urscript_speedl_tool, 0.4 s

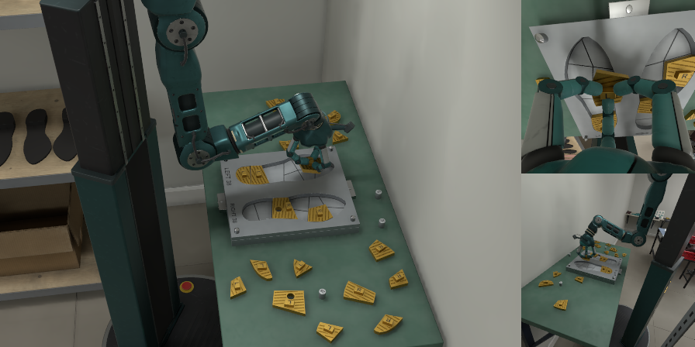R 131 1263 1326, 0 100 -1, -45 -1 -89, 16, tips 0 -18 136, 16 9 136, -11 6 136. Base. Camera 1339, 0 70 71, 100 0 0

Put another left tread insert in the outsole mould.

speedl(in_tool([-0.072, -0.094, 0.028, 0.01, -0.01, -0.16]), a=5)
rq_move(253)
set_thumb([0.000, 0.000, 0.000])
set_index([0.002, -0.003, -0.002])
set_middle([0.000, 0.000, 0.000])
set_base([0.000, 0.000, 0.000])
